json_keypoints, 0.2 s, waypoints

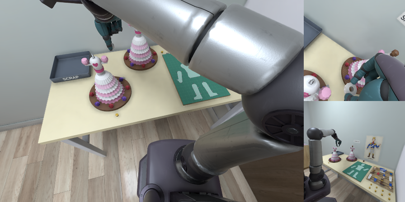R 412 320 268, -1 3 -100, 97 24 0, 9, tips 15 30 124, 16 64 125, 7 45 63, -10 43 56, -22 42 51. Base. Camera 9 157 546, 52 2 -86, 3 -100 0
{"arm": {"points": [413.6, 317.0, 387.8, 398.1, 316.8, 267.9, 426.6, 323.8, 267.8], "thumb": [15.4, 30.4, 124.1], "index": [15.7, 64.3, 125.1], "middle": [6.6, 45.2, 62.8], "ring": [-9.9, 42.9, 55.9], "little": [-21.9, 42.1, 50.6]}, "base": [0.0, 0.0, 0.000]}

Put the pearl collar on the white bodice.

{"arm": {"points": [387.9, 368.5, 398.0, 376.9, 368.8, 278.1, 396.1, 374.5, 278.0], "thumb": [16.3, 39.4, 121.8], "index": [17.1, 56.0, 122.7], "middle": [6.6, 44.9, 63.2], "ring": [-10.0, 43.1, 55.8], "little": [-21.5, 42.1, 50.5]}, "base": [0.0, 0.1, 0.000]}
